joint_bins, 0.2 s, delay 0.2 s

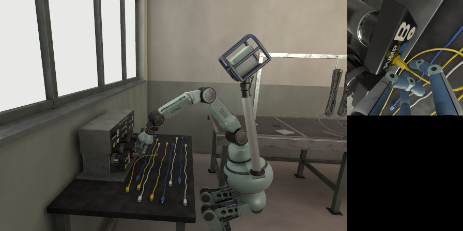R joints -24 22 83 -23 40 -143, 619 214 54, 43 1 -90, -90 0 -43, 29, tips 0 29 103, 17 10 147, -17 9 147. Torso joints 45. Base. Camera 343 1421 599, 5 -97 -24, -100 -6 3

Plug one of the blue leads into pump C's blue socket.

131 117 141 122 132 147 51 128 128 128 128 128 128 128 128 128 128 128 128 128
